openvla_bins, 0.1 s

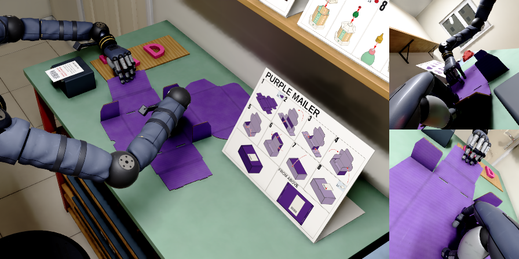R -95 -4 1755, 1 74 67, -35 -62 70, 27, tips 15 17 124, 16 74 124, 6 44 73, -10 40 65, -21 40 58. L -250 -174 1898, 35 93 12, -41 3 91, 0, tips 15 -39 124, 21 -50 125, 4 -52 124, -14 -52 122, -28 -51 109. Base. Camera 1182, -1 -75 -67

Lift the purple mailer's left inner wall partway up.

128 128 128 128 128 128 100 128 128 128 128 128 128 128 128 128 128 128 128 128 128 128 131 125 116 137 125 131 0 128 128 128 128 127 129 128 128 128 128 128 128 128 128 128 128 128 128
